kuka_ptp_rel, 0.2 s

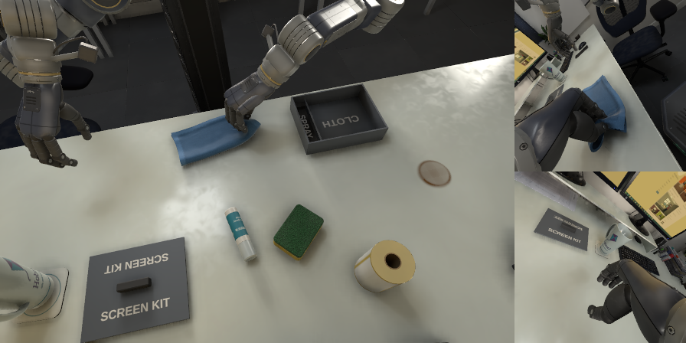R joints 98 64 -64 133 52 -106 51, 328 -402 850, 0 0 -100, 77 -63 0, 50, tips 15 14 125, 21 79 125, 4 79 125, -12 80 122, -28 82 109. L joints 30 66 -84 103 90 -62 -33, 359 -55 766, -2 -13 -99, 15 98 -13, 0, tips 15 -36 124, 21 -52 126, 3 -50 126, -13 -47 121, -28 -49 110. Torso joints 399. Camera 798 -208 1296, -47 20 -86, 46 89 -5

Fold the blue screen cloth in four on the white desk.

R: PTP_REL {A1 -0.06, A2 0.09, A3 0.12, A4 -0.02, A5 0.11, A6 -0.07, A7 0.03}
R: GRIP(49.5)
L: PTP_REL {A1 -4.99, A2 4.74, A3 3.48, A4 -0.46, A5 1.10, A6 -1.96, A7 5.85}
